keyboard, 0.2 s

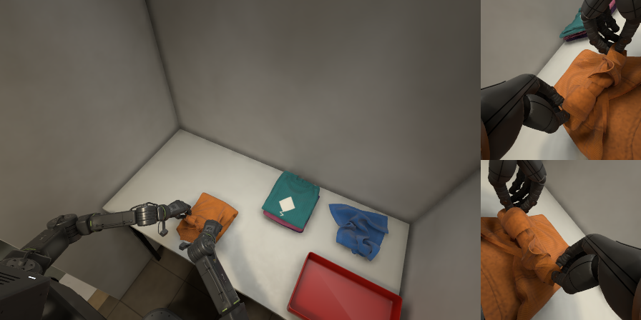R -130 1001 423, 3 98 19, 16 -19 97, 0, tips 15 37 102, 18 51 105, 4 49 105, -11 45 102, -24 46 92. L -243 1001 494, 15 98 13, -75 19 -64, 0, tips 14 -38 102, 18 -52 106, 3 -50 105, -11 -45 102, -23 -46 92. Base. Camera 1069, -1 78 62, 100 1 0

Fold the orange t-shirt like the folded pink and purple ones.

R> a2 f9 s2 x1 L> a1 f9 s3 j1
